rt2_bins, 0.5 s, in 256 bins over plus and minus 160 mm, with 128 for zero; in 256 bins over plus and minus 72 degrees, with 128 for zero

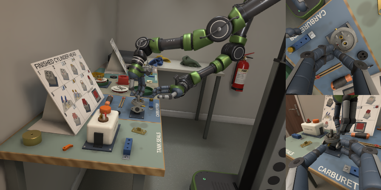R 571 91 95, 87 48 -15, 49 -87 3, 33, tips 0 -26 145, 12 25 147, -12 24 147. L 672 116 96, -15 4 -99, 60 79 -7, 0, tips 0 8 146, 12 -7 147, -12 -4 146. Base. Camera 607 1033 426, 4 -94 -34, -99 -7 9

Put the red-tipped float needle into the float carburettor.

0 128 128 128 128 128 128 188 128 128 128 128 128 128 128 128 128 128 131 128 128 128 128 255 128 128 128 128 128 128 128 128 128 128 128 128
